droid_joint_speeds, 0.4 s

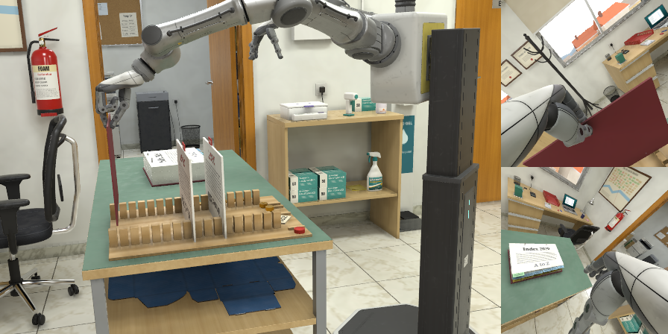R joints 101 32 -61 96 -111 99 -98, 556 77 1284, 0 0 -100, 100 0 0, 104, tips 9 -10 133, 25 112 135, 7 113 135, -11 113 131. L joints 82 106 -113 62 -82 25 -151, 509 870 1145, 14 16 -98, -64 -74 -21, 0, tips 17 -43 133, 18 -57 135, 7 -48 71, -11 -44 63. Torso joints 830. Base. Camera -584 1764 1333, 57 -79 -23, -81 -58 -3

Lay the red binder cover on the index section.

[0.00, -0.01, 0.00, 0.00, 0.00, 0.00, 0.00, 0.00, 0.000, 0.000, 0.000, 0.000, 0.000, 0.000, 0.000, 0.000, 0.000, 0.000, 0.000, 0.000, 0.30, -0.26, 0.15, 0.22, -0.87, 0.44, 0.88, 1.00, 0.000, 0.000, 0.000, 0.000, 0.000, 0.000, 0.000, -0.001, -0.005, 0.000, -0.004, -0.004, 0.001, 0.000, 0.000, 0.000]
